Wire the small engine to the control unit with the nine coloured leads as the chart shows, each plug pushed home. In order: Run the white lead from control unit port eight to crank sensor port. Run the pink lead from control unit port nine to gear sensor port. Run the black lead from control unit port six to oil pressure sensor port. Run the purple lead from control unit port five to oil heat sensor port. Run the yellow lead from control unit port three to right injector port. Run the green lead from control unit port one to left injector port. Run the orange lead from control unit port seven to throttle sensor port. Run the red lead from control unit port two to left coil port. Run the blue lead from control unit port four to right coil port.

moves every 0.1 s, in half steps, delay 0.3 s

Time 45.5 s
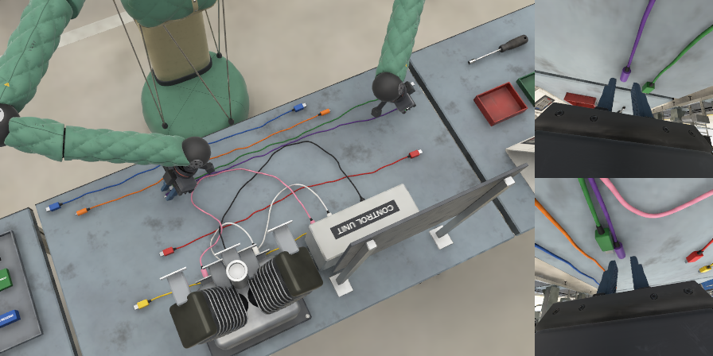C570 R424876374451582471551500414024e333785393 L618874455553582524458500591027e610788561

R509498481500484500500 L496506502
R518498481499478499500 L497504503
R525498491499478499500 L497502503
R523498499500484500500 L499502501
R514496502
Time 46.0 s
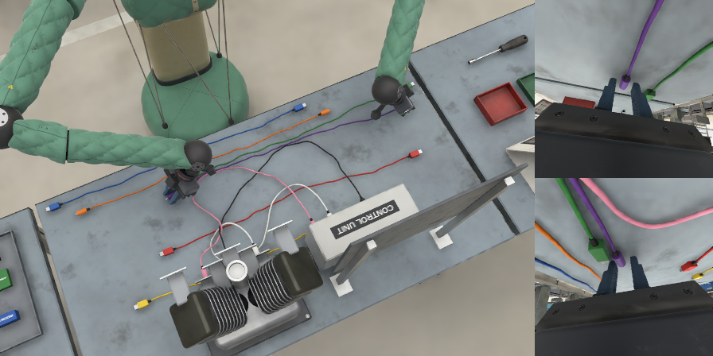C570 R427878371455582465561500421024e334786393 L618877455553582524458500591027e610789561

R506498503
hold
L496494502
R497498503499500499476 L496494502500500500473
hold
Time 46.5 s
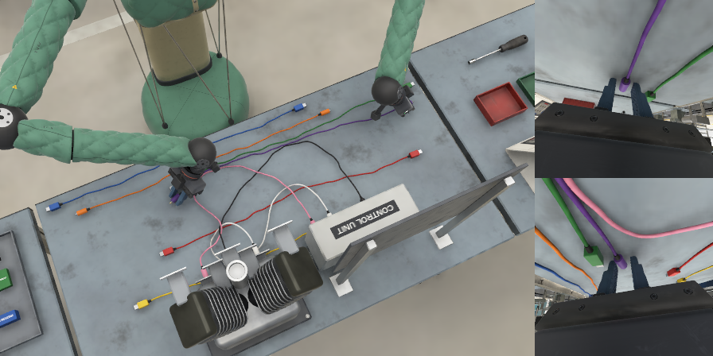C570 R431878371456582463565500424024e337785392 L619878455553582524458500591027e610790560

hold
L499498501
hold
R497496500
hold
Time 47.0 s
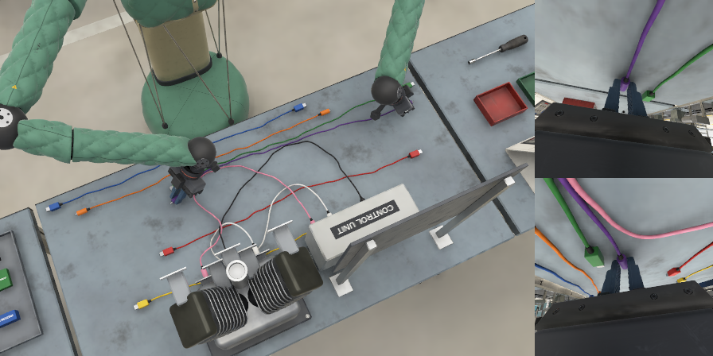C570 R430878371457582463565500424014e337785392 L618878455553582524458500591013e610790560

hold
hold
hold
hold
R502484504500494500500 L494484500500504500500
R504470504500490500500e508482500 L491470495500510500500
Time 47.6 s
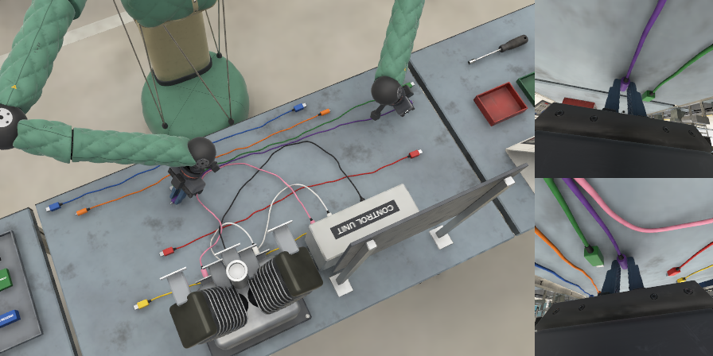C570 R430878371457582463565500424014e336785392 L618878455553582524458500591013e610790560

R510460501500486500500 L485458486500518500500e498486487
R514458494500482500500 L481456477500526500500e498482487
R519456485500478500500 L473456464500532500500e498484482
R522460479500474500500 L470462456500536500500e496488475
R527456474500472500500 L468460446499538499500
R531458469500470500500 L465462440499540499500
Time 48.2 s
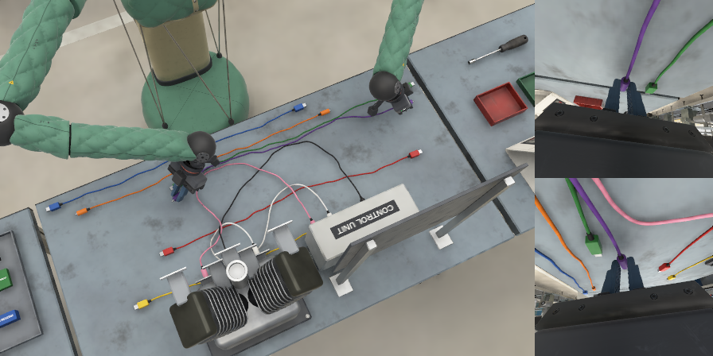C570 R433870371461582458573500432014e336779393 L616870452555582516473500596013e610786561

R534458466499468499500 L461466436500540500500
R537460463499466499500 L457470429500542500500
R538462459499464499500 L455476425500542500500e491486448
R540468458501464499500 L456480426499540501500
R539472455501462499500 L455486422499540501500
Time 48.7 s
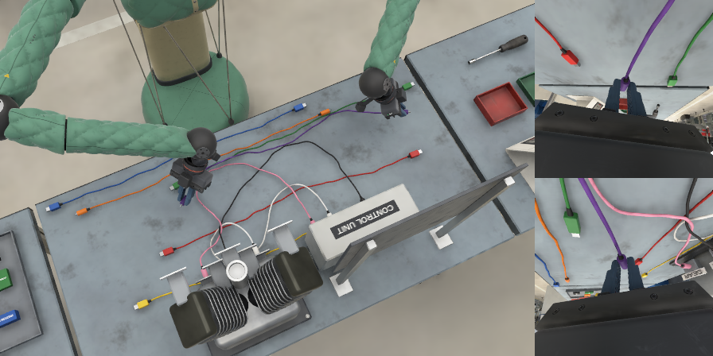C570 R443859362475582448590500456014e337773393 L606861434558582494511499599013e609783555

R541474453500462500500 L456492421500540500500
R541476453499464499500 L456498418499540499500e487498438
R541482453499464499500 L458502419499540499500e485496440
R541484453499464499500 L458506419499542501500
R539488452499464499500 L461512422500542500500
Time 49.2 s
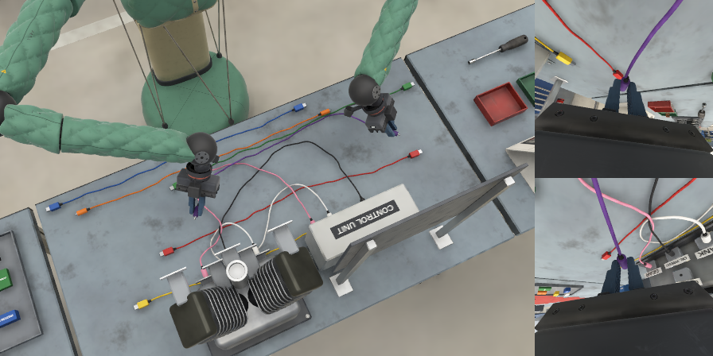C570 R454852350493582443599500488014e337770394 L596859414552582475545499589013e607781544

R538488453499466499500 L465514426500542500500
R535492456501468499500 L468516429499540501500e484510447
R534494458501472499500 L472516433499538501500
R531496458499474499500e529512492 L478516438499536499500
R526500461499476499500e529514492 L485516445499534499500
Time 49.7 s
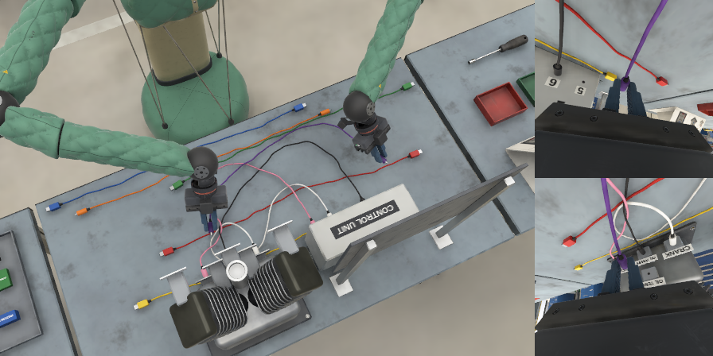C570 R464850339509582443599500516014e339770393 L587862395541582459572499570013e604781533

R523502464500478500500 L491514451499530501500
R519504468500482500500 L499510460499522501500
R515502473499486499500 L505504469500516500500
R506500481 L505500480
R501498493 L501496493
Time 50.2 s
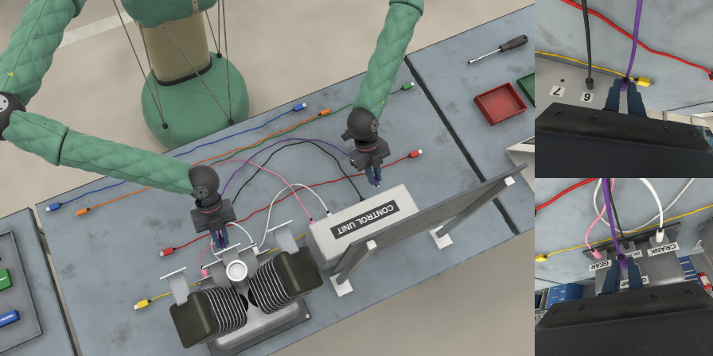C570 R472851327521582447593500538014e343772392 L584868379526582449589500545013e602783525

R499496499
hold
L499496501
hold
hold
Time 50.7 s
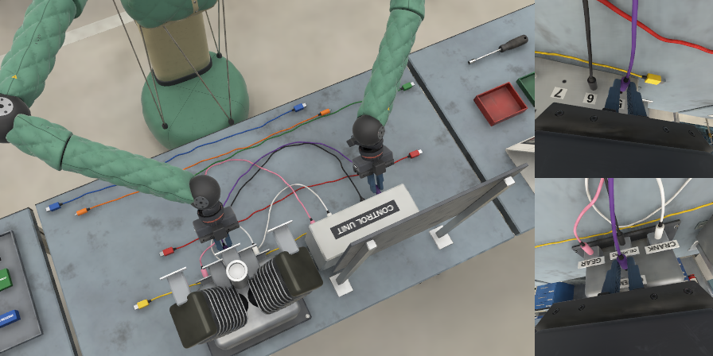C570 R474851325524582447591500541014e343773392 L585868377524582448591500541013e601784524

hold
R498498496 L501496496
R503498491501500501500 L504496490
R504498487 L504496487
R505498488 L502496486
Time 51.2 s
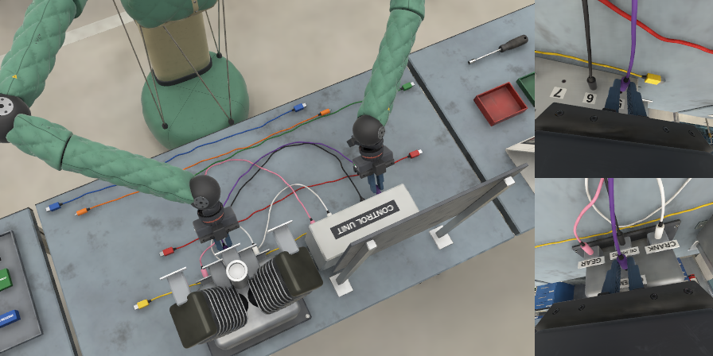C570 R474851324523582447591500540014e344773392 L585868376524582448591500541013e601784523

R504498487 L504496487
R504496487 L504496487
R504496487 L504496487e486502471
R505496486 L507496484
R507496484 L505496483
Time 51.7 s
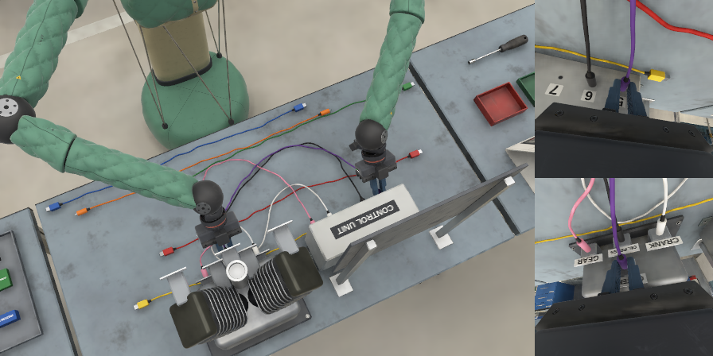C570 R475851321522583448592500540014e347773391 L587868373524582448591500541013e600785521

R507498484 L507498484
L504496490496502499500
R504496490
L504496490496500499500
hold
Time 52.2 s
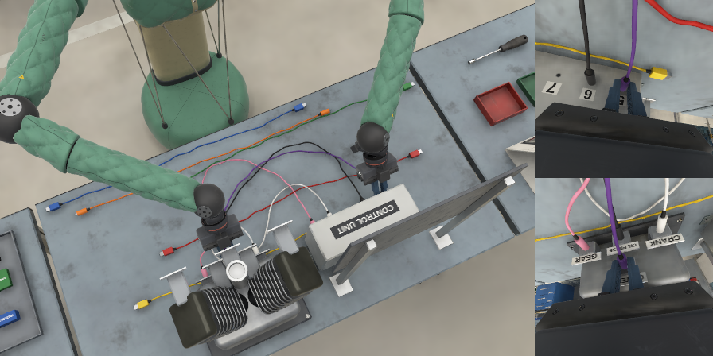C570 R476851320522583449591500540014e349774391 L587868371523583449591500541013e599784519

hold
R503496494 L500498494
R499496499 L499498499
R499496501 L499496501
R497496503 L497496503
hold
L497496503
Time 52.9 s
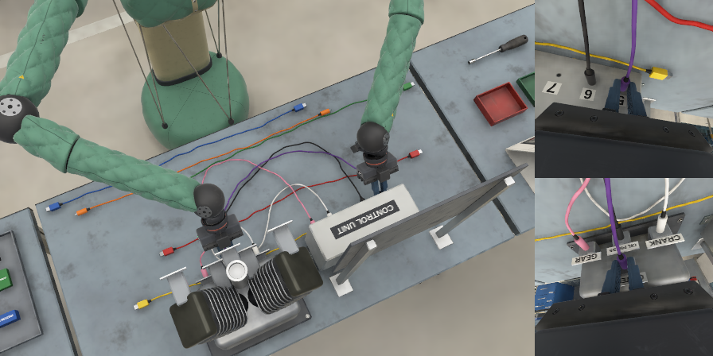C570 R476852320523583449591500541014e348774391 L587868371524582448591500541013e599784519

hold
hold
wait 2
R499496504
hold
hold
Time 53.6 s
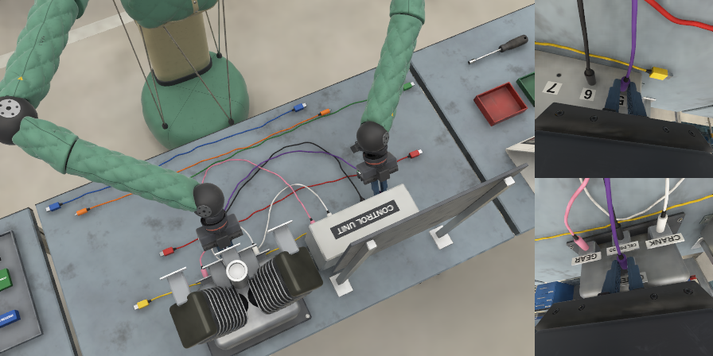C570 R476852320523582448592500540014e347774391 L587868371524582447591500541013e600784520

R497494506500498500514 L497496503500500500515
R497494506500498500510 L497496503500500500509
hold
R497496503 L497496503
hold
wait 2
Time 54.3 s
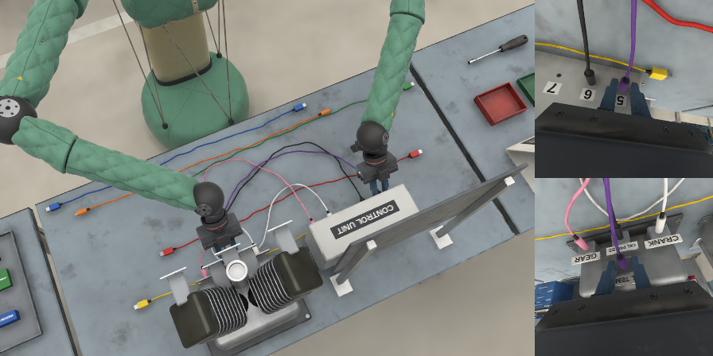C570 R476851320523582448591500541028e347773391 L587868372524582447591500541022e600784520

hold
R495490506 L496488507
R492476514 L492476514
R487466520500502497520e503492500 L491466522503496500510
R482464519499504499500e499490501 L494466527507492504500
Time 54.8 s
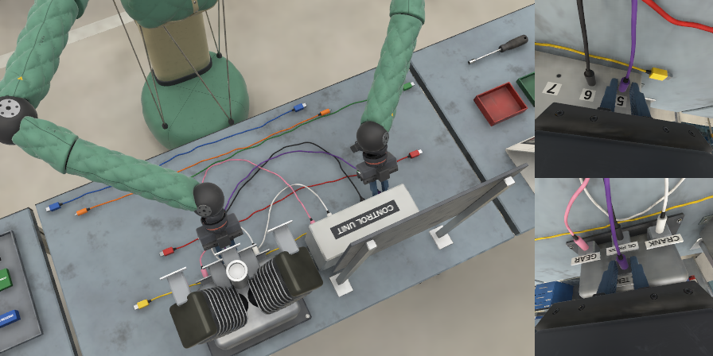C570 R476851320523582448591500541024e347774391 L587867372524582447591500541022e600784521

R478468512500506500500e501490501 L498470528512486508500
R473474508500510500500 L505474530515478511500
R469478504500512500500 L510476531516474512500
R462484500500514500500 L512478534517472514500
R457492496500516500500 L514478535518470516500e491490481
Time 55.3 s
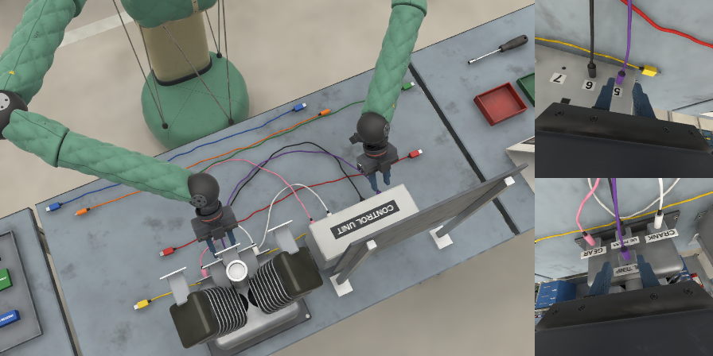C570 R472844324521582447593500537044e342769393 L587861378524586455587501550032e601780523

R452496493500518500500 L514478535516468518500
R449502490500520500500 L517480532516468518500
R443506485500522500500 L519486532515468519500
R443512482500522500500 L518486528512470519500
R441516481500522500500 L519488526511470521500
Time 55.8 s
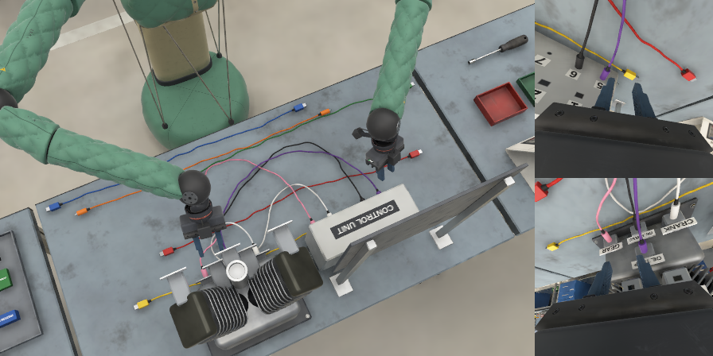C570 R461842322513582444597500523044e336768394 L591856387520594474570504571032e600777524

R438518478500524500500 L519492523511468521500
R435522475500524500500 L519494521509468522500e494512480
R438524475500524500500 L516494515506470522500e494512480
R440526474500524500500 L517496511506470522500
R440526471500526500500e511518494 L516502507504468523500
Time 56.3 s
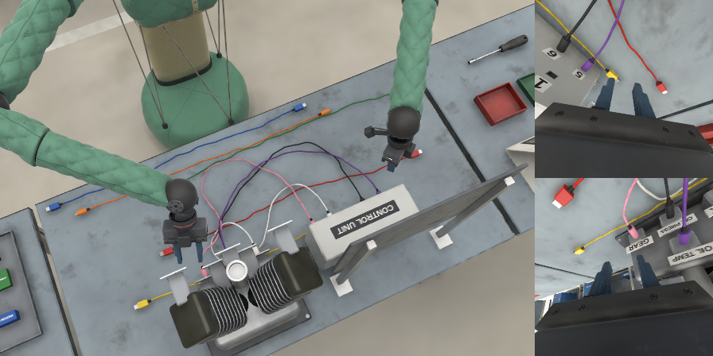C570 R446847316502582443600500503044e331770395 L597855393507599487546508588032e601778526

R438528470500526500500 L514506502504468523500
R444528469500524500500 L511510497501468523500
R447530469500524500500 L507512490499468521500
R449532469499522501500 L504516484498466523500
R452530469499522501500 L501520479496466521500
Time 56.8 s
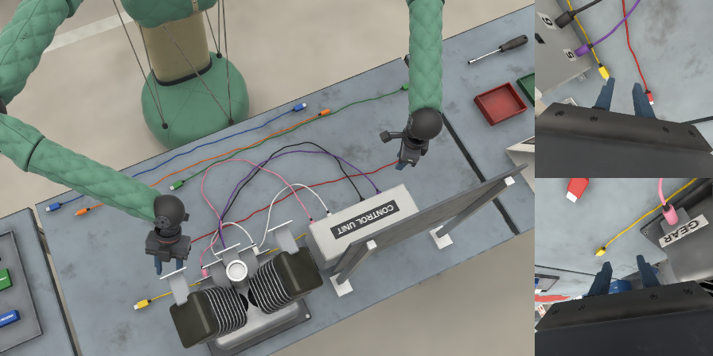C570 R431855308489582444598499481044e328774395 L601856393490599490518512598032e602782526

R455530469500520500500 L499524472495466520500e486530465
R459528470500520500500 L497526468494468519500
R464526472500518500500 L495526465492470517500
R467526474500516500500 L497530468493472513500
R469524477500514500500 L500526470493478507500
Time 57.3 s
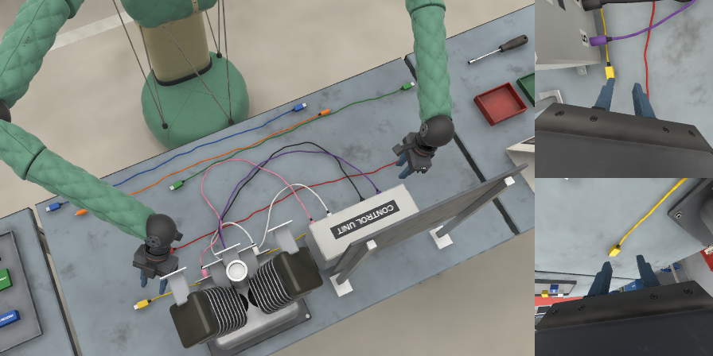C570 R419864299478582447592500461044e329778394 L602863386474595481483515597032e601788523

R472520480500512500500 L505524474497484503500
R481512488500508500500 L504514481
R487506493 L501506490499496499500
R494502500 L501500499
hold
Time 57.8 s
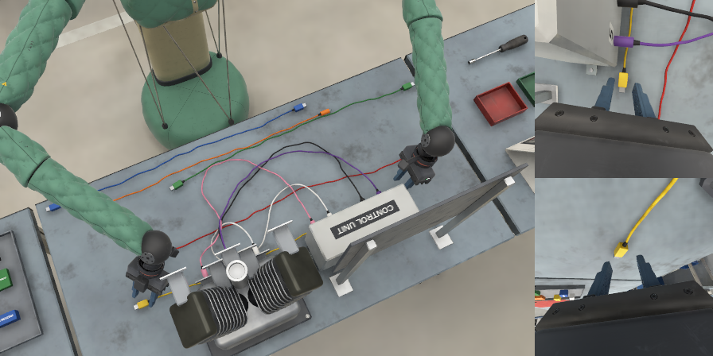C570 R413870294472582450588500452044e331782394 L602870379473593474468517593032e599793518

hold
hold
hold
hold
hold
R499498501 L497496503
